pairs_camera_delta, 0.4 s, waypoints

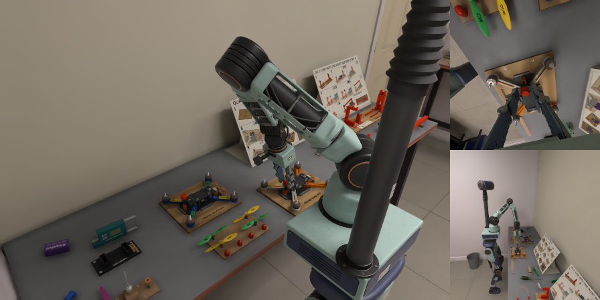R 224 111 1232, 27 68 68, -62 -42 66, 32. Base. Camera 833, -1 -85 -53

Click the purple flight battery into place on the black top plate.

position x=-29 y=-28 z=-24 rotation rx=-0.3 ry=+0.3 rz=-0.5 grip=+20 | base forward=+0 left=+0 turn_left=+0.0
